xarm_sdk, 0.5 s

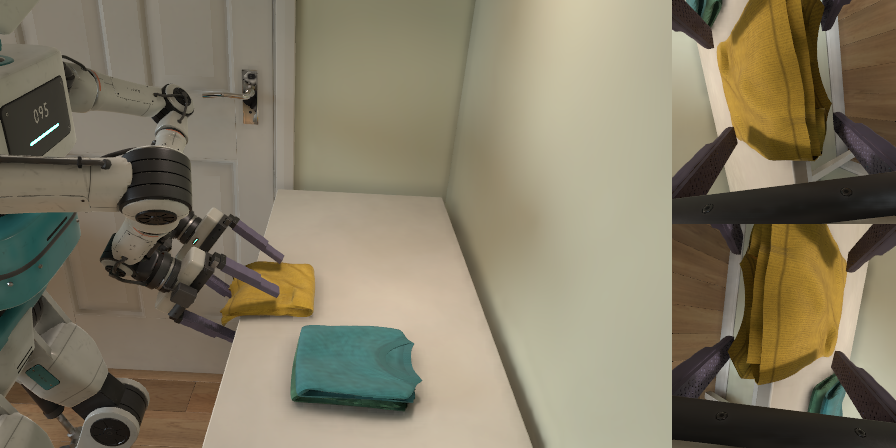R 446 39 -3, 82 11 -56, 57 -4 82, 128. L 450 164 -5, 81 -16 -57, -57 4 -82, 126. Base. Camera 532 -817 630, 7 89 -45, 100 -5 5
right.set_servo_cartesian([445.6, 39.4, -3.3, 124.4, -5.7, 94.1])
right.set_gripper_position(848)
left.set_servo_cartesian([449.5, 163.7, -4.8, -124.9, -3.5, -98.7])
left.set_gripper_position(834)
base.move(0.0, 0.0, 0.0)

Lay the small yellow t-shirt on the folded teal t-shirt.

right.set_servo_cartesian([442.2, 39.4, 3.4, 124.4, -5.7, 94.1])
right.set_gripper_position(768)
left.set_servo_cartesian([449.9, 162.8, 1.6, -124.9, -3.5, -98.7])
left.set_gripper_position(814)
base.move(-0.1, 0.0, 0.0)
